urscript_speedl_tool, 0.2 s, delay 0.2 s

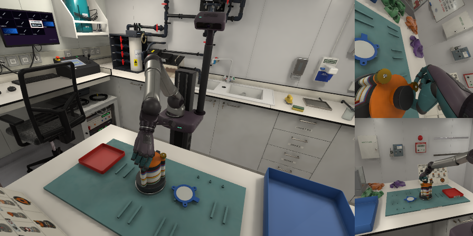R -113 497 508, -33 94 -9, 26 0 -97, 10, tips 17 29 106, 17 65 108, 6 44 73, -10 40 65, -21 39 58. Base. Camera 661, 3 47 88, 100 -6 0

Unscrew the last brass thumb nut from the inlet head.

speedl(in_tool([-0.003, 0.003, 0.000, -0.24, -0.01, -0.68]), a=5)
rq_move(255)
set_thumb([0.001, 0.010, -0.008])
set_index([0.000, -0.012, -0.006])
set_middle([0.000, 0.000, -0.006])
set_ring([0.000, 0.000, -0.005])
set_little([0.004, 0.005, -0.007])
set_base([0.000, 0.000, 0.00])
